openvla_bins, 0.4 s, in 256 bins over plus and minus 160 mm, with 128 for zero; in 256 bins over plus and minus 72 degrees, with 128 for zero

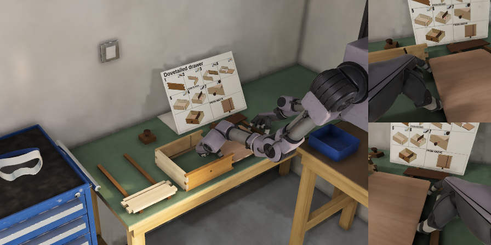R 341 50 2216, -41 89 22, -53 -43 73, 54, tips 15 -1 124, 25 93 126, 5 43 74, -11 40 66, -27 38 60. L 131 134 2084, 39 57 73, 67 37 -65, 54, tips 15 1 124, 25 -94 126, 5 -44 74, -11 -40 66, -27 -38 59. Base. Camera 1281, 1 -83 -55

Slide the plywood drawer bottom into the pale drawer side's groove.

126 129 127 128 128 128 146 129 128 128 128 128 128 128 128 128 128 128 128 128 128 128 127 128 127 128 128 128 145 127 129 128 128 130 128 128 128 128 128 128 127 128 128 128 128 128 128
